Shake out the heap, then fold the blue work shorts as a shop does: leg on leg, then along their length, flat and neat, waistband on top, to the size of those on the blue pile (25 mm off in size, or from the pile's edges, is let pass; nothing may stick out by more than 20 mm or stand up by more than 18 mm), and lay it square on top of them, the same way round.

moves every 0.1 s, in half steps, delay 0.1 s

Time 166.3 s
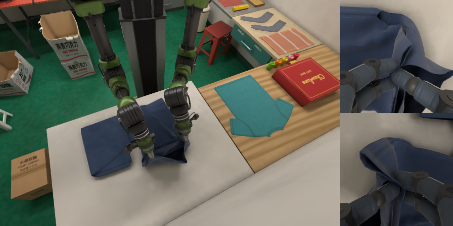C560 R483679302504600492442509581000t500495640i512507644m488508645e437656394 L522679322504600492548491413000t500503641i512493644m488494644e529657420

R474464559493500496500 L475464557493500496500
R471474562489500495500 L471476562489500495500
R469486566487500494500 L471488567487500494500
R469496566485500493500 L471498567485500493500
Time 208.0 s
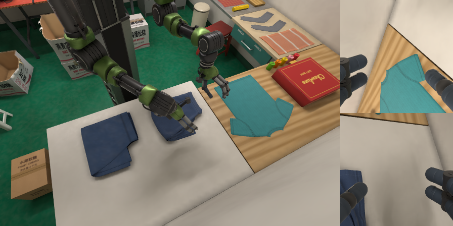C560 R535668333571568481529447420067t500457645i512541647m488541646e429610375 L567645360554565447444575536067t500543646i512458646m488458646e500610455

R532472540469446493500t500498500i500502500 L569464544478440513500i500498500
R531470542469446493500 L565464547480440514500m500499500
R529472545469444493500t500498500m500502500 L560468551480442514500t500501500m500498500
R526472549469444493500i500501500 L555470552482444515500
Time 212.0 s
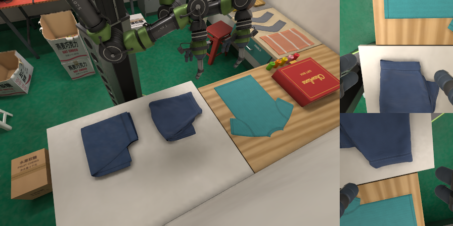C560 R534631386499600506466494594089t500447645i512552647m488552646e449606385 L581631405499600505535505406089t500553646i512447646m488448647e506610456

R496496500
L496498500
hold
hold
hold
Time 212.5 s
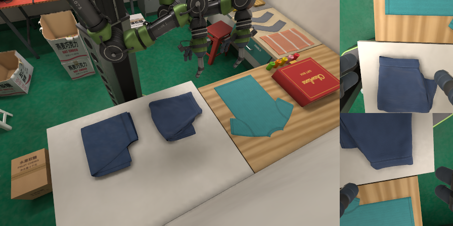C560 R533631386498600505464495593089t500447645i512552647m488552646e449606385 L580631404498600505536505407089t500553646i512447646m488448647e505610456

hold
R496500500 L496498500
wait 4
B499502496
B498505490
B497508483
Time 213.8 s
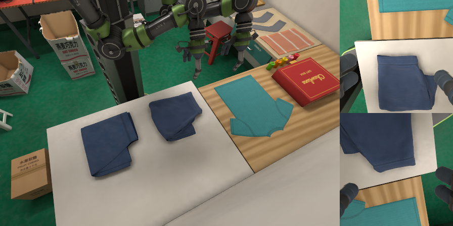C560 R531631384498600505473495596089t500447645i512552647m488552646e447606391 L579631397499600505526505404089t500553646i512447646m488448647e510610456

B492524449
B492526443
B491529437
B490531433
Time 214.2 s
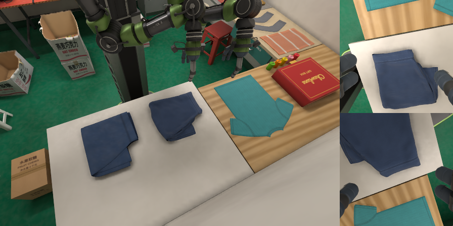C560 R526631381499600505489495599089t500447645i512552647m488552646e445606401 L576631386500600505510505401089t500553646i512447646m488448647e518610455

B489533428
B489535424
B489537421
B489539418
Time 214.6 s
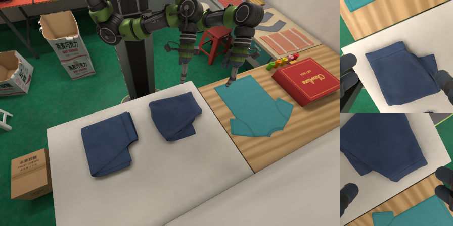C560 R520631378501600505511495599089t500447645i512552647m488552646e445606415 L569631372501600505489505401089t500553646i512447646m488448647e527610452

B488540415
B488540413
B488541413
B488541413
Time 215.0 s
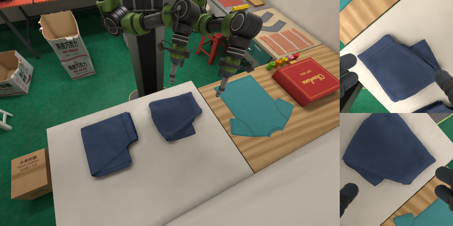C560 R512631376502600505535495593089t500447645i512552647m488552646e448606430 L559631358502600505464505407089t500553646i512447646m488448647e537610446

B488541412
B488540413
B488540414
B488539417
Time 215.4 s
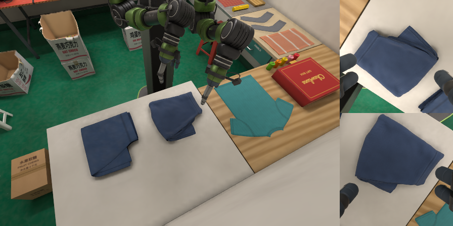C560 R503631376503600505558494581089t500447645i512552647m488552646e455606445 L544631347503600504442505419089t500553646i512447646m488448647e546610437

B489538419
B489536422
B490534426
B490532431
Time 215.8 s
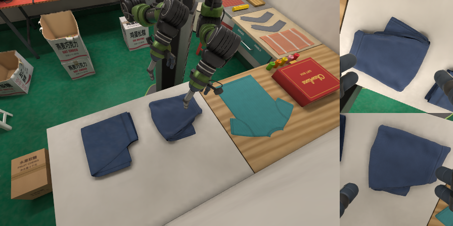C560 R496631378504600504575495566089t500447645i512552647m488552646e465606456 L529631340504600504425505434089t500553646i512447646m488448647e551610428

B491530435
B491528440
B492525446
B492522452
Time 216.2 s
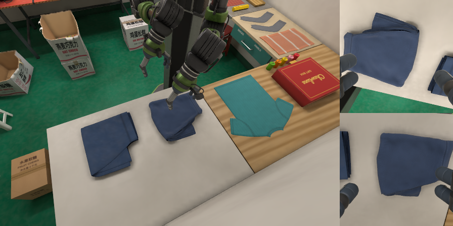C560 R491631380505600503585495552089t500447645i512552647m488552646e474606463 L517631337505600503415505448089t500553646i512447646m488448647e554610420

B493519458
B494516465
B496513472
B497510479
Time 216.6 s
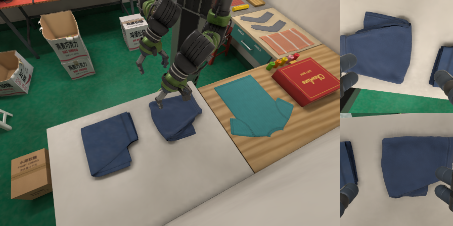C560 R488631383505600502590495543089t500447645i512552647m488552646e480606466 L509631337505600502410505458089t500553646i512447646m488448647e555610415

B498506486
hold
hold
hold
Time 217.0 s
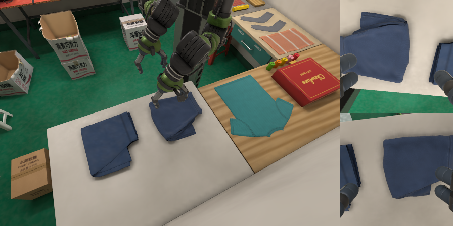C560 R487631383505600502591495540089t500447645i512552647m488552646e481606467 L507631337505600502409505460089t500553646i512447646m488448647e555610414

hold
hold
hold
R501500503 L501500503
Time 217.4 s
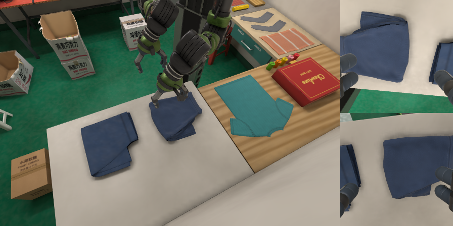C560 R487631383505600502591495540089t500447645i512552647m488552646e481606467 L507631337505600502409505460089t500553646i512447646m488448647e555610414

R501508503e500510500 L501508503e498510499
R500522504e500522500 L500520504e498522499
R498536503e500538500 L500536504e499538497
R498550503e500548500 L498548503e500548500
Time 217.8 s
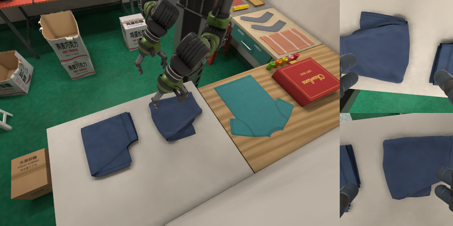C560 R487634383505600502591495540089t500447645i512552647m488552646e481609467 L507634337505600502409505460089t500553646i512447646m488448647e555613414

R499562502e499554502 L499562502e501554503
R501564503e499556502 L499564502e501554503
R501560503e499554502 L501560503e502554501
R501554503e500554500 L501554503e500554500
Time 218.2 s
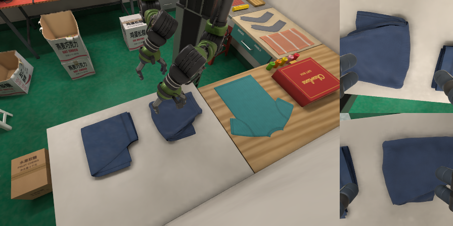C560 R487645383505600502591495540089t500447645i512552647m488552646e481618467 L507644337505600502409505460089t500553646i512447646m488448647e555622415

R500552504e500554500 L501552503e498554499
R500552504e500554500 L501552503e499554497
R501552503e500554500 L499552502e498554499
R501552503e501554498 L499550502e498554499
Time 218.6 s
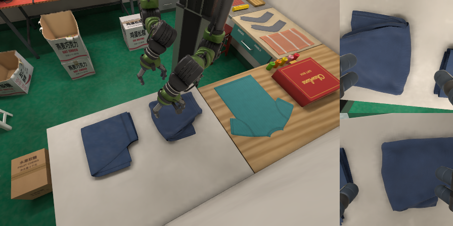C560 R487654383505600502591495540089t500447645i512552647m488552646e481627468 L507654337505600502409505460089t500553646i512447646m488448647e555631415

R501552503e501554498 L499550502e499554497
R501552503e501554498 L500550504e498554499
R499550502e501554498 L500550504e498554499
R499552502e500554500 L500552504e500554500
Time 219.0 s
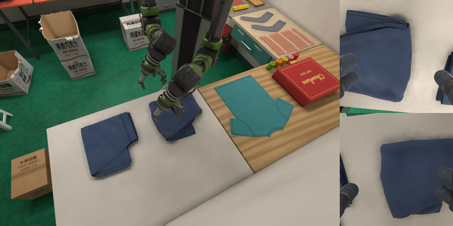C560 R487663383505600502591495540089t500447645i512552647m488552646e481636467 L507662337505600502409505460089t500553646i512447646m488448647e555640415

R499552502e500554500 L501552503e498554499
R501546503e499554497 L501546503e498554496
R500534504e500546496 L501532503e497548493
R501518503 L499516502
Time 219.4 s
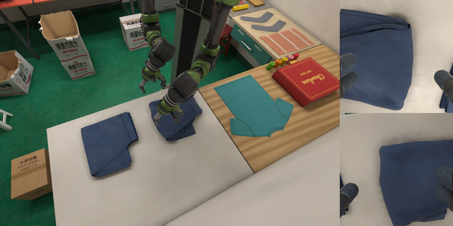C560 R487671383505600502591495540089t500447645i512552647m488552646e481645467 L507671337505600502409505460089t500553646i512447646m488448647e555649414

hold
hold
hold
R499512502 L500514504
R498526499501498498500 L498528503501498498500
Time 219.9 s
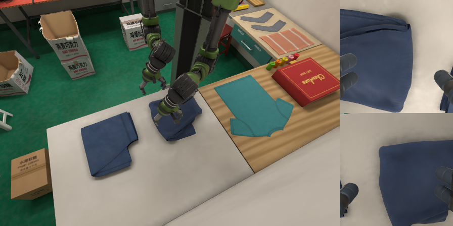C560 R487672383505600502591495540089t500447645i512552647m488552646e481647467 L507671337505600502409505460089t500553646i512447646m488448647e555650414

R497546493502498497500 L498548503502498497500
R496562491501498494500 L496562502501498494500i500501500
R497578486501498494500 L496578502501498494500
R497588486501496494500m500499500 L493588503501496494500t500499500m500501500
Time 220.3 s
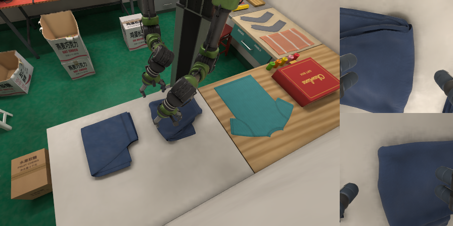C560 R487679382507600504591492541089t500447645i512552647m488552646e480647468 L507680337507600503409508459089t500553646i512447646m488448647e556650416

R497592486501496494500 L493592503501496494500m500501500
R498592487501496494500 L495592504501496494500m500501500
R498580492 L496580502m500499500
R499568497 L499568502501498498500m500499500
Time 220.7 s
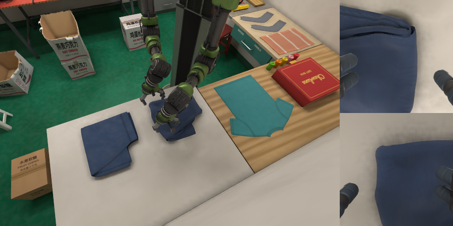C560 R486695379510599505589488543088t500447645i512552647m488552646e480647468 L506695337511599505410512457087t500553646i512448646m488448647e556651418

R500558500 L499558502
R501554503 L501554503
R501546503 L501546503
R501538503 L501538503
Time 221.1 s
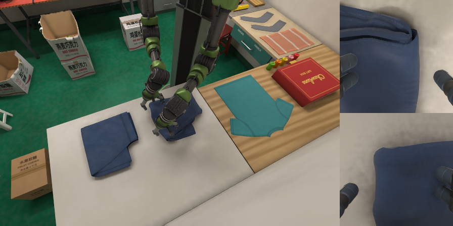C560 R486705378511599505589488543088t500447645i512552647m488552646e480647468 L506705337511599506411513457088t500553646i512448646m488448647e556651418

R501530503 L501530503
R501524503 L499524502
R499518502 L499518502
R499514502t500503500i500497500m500498500 L499512502i500501500m500501500
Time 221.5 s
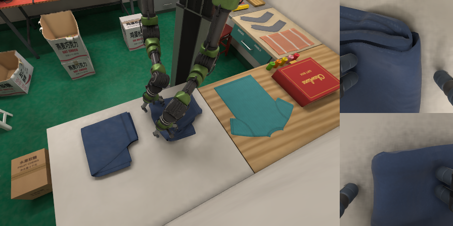C560 R486710378511599505589488543088t500447645i512552647m488552646e480647468 L506711337511599506411513457088t500553646i512448646m488448647e556651418

R497508501501500498500t500505500m500496500 L497506501t500496500i500504500m500504500
R496504500t500503500 L497506501501500498500t500490500i500509500m500509500
R496504500t500506500i500496500m500495500 L496504500t500481499i500516500m500515500
R496504500t500514500i500489500m500490500 L496504500502500497500t500478498i500517499m500516499
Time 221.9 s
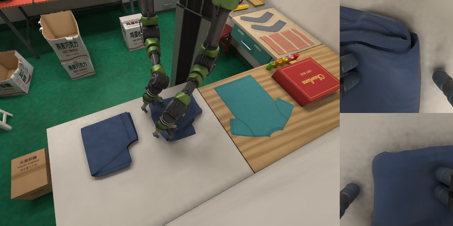C560 R486711378511599505589488543084t500449645i512550647m488549646e480647467 L505711337511599505411512457079t500548645i512452646m488453647e556651417

R494504499500500496500t500523498i500482499m500483499 L496504500t500502500i500500501m500499500
Rt500524498i500481499m500482499 L496502500500500496500t500509500i500496500m500496500
R493502500t500496500i500501500m500502500 L495500501t500514501
R493500500502500497500t500489502i500505501m500505501 L495502501502500497500t500508501i500499500m500499500
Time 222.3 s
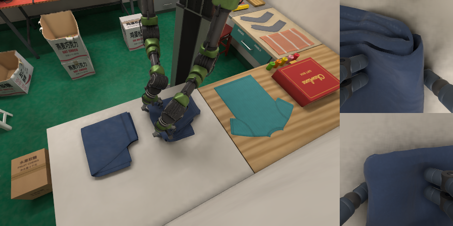C560 R485712378513599506589486543047t500471644i512534646m488535646e479647467 L504712336512599506411513457066t500540645i512457647m488458646e555650416

R492498498i500508501m500508501 L495504501502500497500
R494502499t500494501i500503500m500502500 L494504499t500500501i500504500m500503500
R494504499502500497500i500499500 L494506499502500497500t500495500m500504500
R493504500t500499500i500496500m500496500 L494506499503500495500t500487498i500510499m500510499
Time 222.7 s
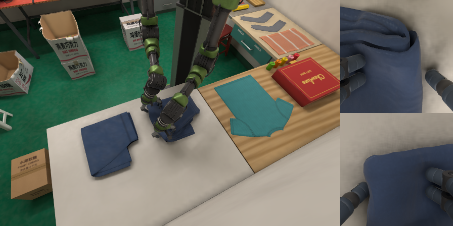C560 R484711377513599506589485543063t500462645i512541647m488541647e479646466 L503711336513599506411514457066t500541645i512458647m488458646e554650415

R491504499502500497500t500504500i500497500m500497500 L493506500t500478496i500517498m500517498
R491504499502500497500t500509499i500493499m500493499 L495504501503500495500t500476494i500520497m500520497
Rt500498501i500498500m500497500 Lt500508502i500498501m500498501
Rt500495501 Lt500518504i500491502m500491502
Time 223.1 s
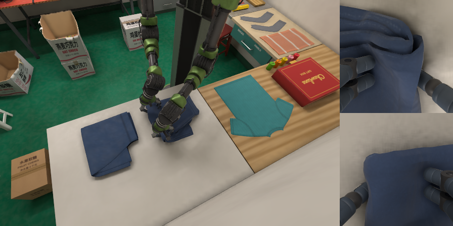C560 R483712376515599507589483543053t500467645i512537646m488537646e478646465 L502712336515599508411517457030t500520641i512473645m488473645e553650413

Rt500492501 Lt500523504i500487502m500487502
Rt500492501 Lt500513502i500491501m500490501
Rt500492501 Lt500510501i500494500m500496500
Rt500492501 Lt500508501i500499500m500501500
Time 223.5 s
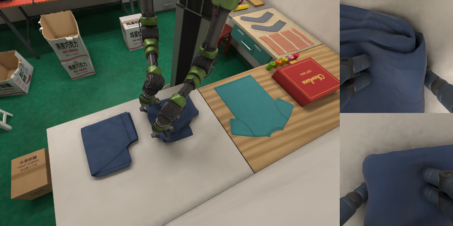C560 R483711377515599507589483543055t500465645i512537647m488537647e478646465 L502711336515599507411517457058t500536645i512461647m488461647e553650413

Lt500508501i500502500
Rt500497500 Lt500503501i500504500m500504500
R499506502501500498500t500504500i500496500m500497500 L502506501502500497500t500499500i500505500m500504500
R499506502502500497500t500511498i500492499m500492499 Lt500494499i500504499m500504499
R501506503503500495500t500520495i500485497m500485497 L502508501501500494500t500482496i500513498m500513498
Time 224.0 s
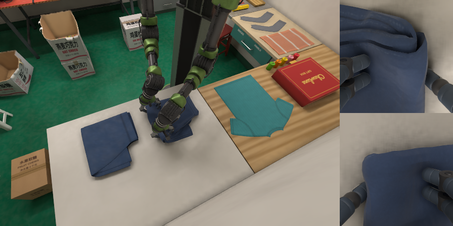C560 R483711376515599507589483543054t500464645i512536647m488536647e478646465 L502711336515599507411517457056t500536645i512463647m488464647e553650413

R502504504503500495500t500529490i500478494m500477494 L502506504502500492500t500471491i500521495m500522495
R502500504503500495500t500524492i500480495m500479495 Lt500469489i500525494m500525494
R501498503501500494500t500512498i500487498m500487498 L501498503503500495500t500479493i500520495m500520495
R501500503501500494500t500500503i500495501m500495501 L501500503503500495500t500492499i500511498m500511498
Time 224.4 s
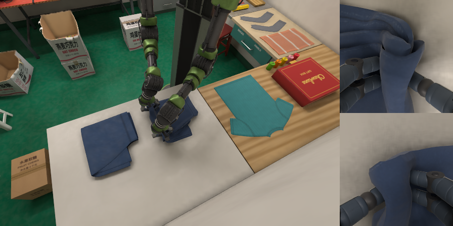C560 R483712377518598509588480543008t500491637i512517643m488516642e478646465 L502712336518598509412520457008t500508637i512482643m488483643e552650412

R499500502501500494500t500497504i500498501m500498501 L499500502502500492500t500499503i500506500m500506500
R498502503504500493500t500495503i500500501m500501501 L499502502502500492500t500504504i500502501m500502501
R499502502504500493500t500492504i500503502m500504502 L501502503502500492500t500510505i500498502m500498502
R501502503504500493500t500489504i500506503m500506503 L501502503504500493500t500514505i500495502m500494502
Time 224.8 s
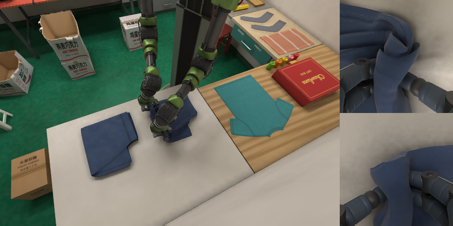C560 R483712377522597510587476543012t500487642i512516644m488516644e477646464 L502712336522597510413524457008t500510641i512483644m488484644e551649410

R502500501502500492500t500494503i500504502m500504502 L502500501505500491500t500510504i500497502m500496502
R501500503503500490500t500496502i500502501 L502500501505500491500t500507503
R499502502505500489500t500500501i500497500m500498500 L501502503505500489500t500503502i500502501m500501501
R499502502506500487500t500505499i500494499m500495499 L501504503506500487500t500496499i500505499m500505499
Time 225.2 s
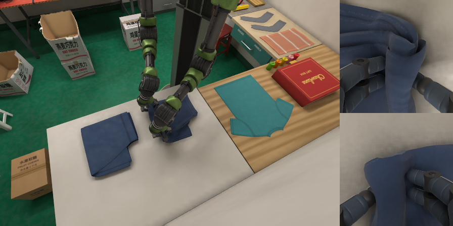C560 R483712377526596512586471542022t500481645i512520647m488520646e477645463 L502712336526596513414529458020t500518644i512480646m488480646e549649408

R499504502507500485500t500513495i500488496m500489497 L499504502507500485500t500486495i500512496m500512496
R501504503508500484500t500523489i500481492m500482493 L501506503508500484500t500477489i500519492m500519492
R499502502508500484500t500522489i500481492m500482493 L499502502508500484500t500479490i500518493m500518493
R499500502506500487500t500515493i500485495m500485495 Lt500485493i500514494m500515494
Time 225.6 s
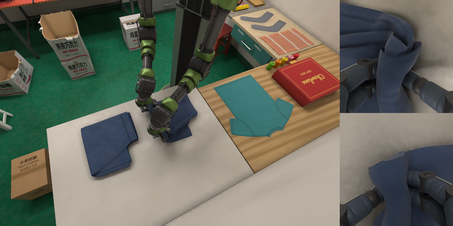C560 R483712377534592516583462540005t500491641i512513644m488513645e475645461 L502712336534592517417538459005t500509641i512487645m488487645e546648404

Rt500512495i500487496m500487496 Lt500489495i500512496m500513496
R499500502501500498500t500510496i500489496m500489496 L501500503501500498500t500490496i500511496m500511496
Rt500513494i500487495m500486495 Lt500488494i500513495m500513495
Rt500521489i500481491m500481491 Lt500481490i500519492m500519492
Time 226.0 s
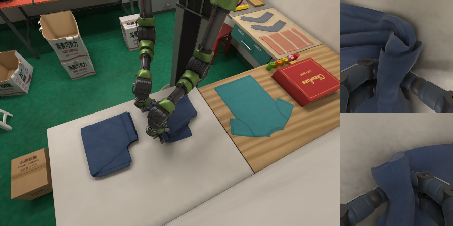C560 R483712377538590518581457540005t500490642i512512645m488513645e475644459 L502712336538591518419542460005t500509642i512487645m488487645e545647403

Rt500522488i500480491m500480491 Lt500480488i500520491m500520491
Lt500479488m500520491
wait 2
R497494501500500500500 L497494501500500500500
R496486500 L496486500501500498500
R491476499501500498500 L492476498
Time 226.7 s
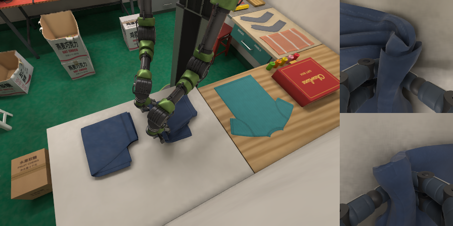C560 R483711377539590519581457540004t500491642i512512645m488513645e475644459 L502711336539590519419543460003t500508641i512487645m488487645e545647403

R488466497502500497500i500479490m500479490 L490466497502500497500m500520491
R486456496 L486456496
R484450495502500497500 L484450495500500496500
R484446495500500496500 L484446495500500496500i500520491
